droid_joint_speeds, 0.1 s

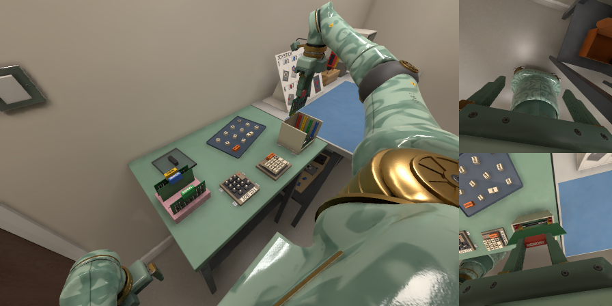R joints 101 78 -73 53 -153 135 -77, 394 -696 1077, -1 -1 -100, -2 -100 1, 39. L joints 10 -4 -30 113 66 -158 97, 341 72 781, 0 0 -100, 0 -100 0, 110. Torso joints 318. Base. Head -44 44. Camera 133 -57 1357, 52 -50 -70, -69 -72 0

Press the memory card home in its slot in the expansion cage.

[0.00, 0.01, 0.00, 0.01, 0.00, 0.00, 0.00, 1.00, 0.00, 0.00, 0.00, 0.00, 0.00, 0.00, 0.00, 0.00, 0.000, 0.000, 0.000, 0.00, 0.00, 0.00]
